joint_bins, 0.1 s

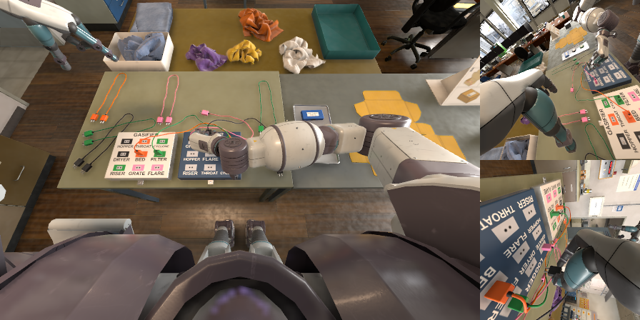R joints 58 30 -96 132 -9 -66 6, 431 131 129, 79 -1 -62, 2 100 2, 10, tips 23 35 153, 24 76 155, 9 56 79. L joints 90 81 -80 98 121 -74 -62, 560 468 348, 0 0 -100, -26 97 0, 85, tips 22 14 152, 22 -129 153, 8 -54 93. Torso joints 563. Base. Head 0 69. Camera 91 0 697, 36 0 -93, 0 -100 0

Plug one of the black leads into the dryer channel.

127 129 127 126 124 132 129 0 128 128 128 128 128 128 128 128 128 128 128 128 128 128 128 128 183 128 128 128 128 128 128 128 128 128 127 128 128 128 128 128
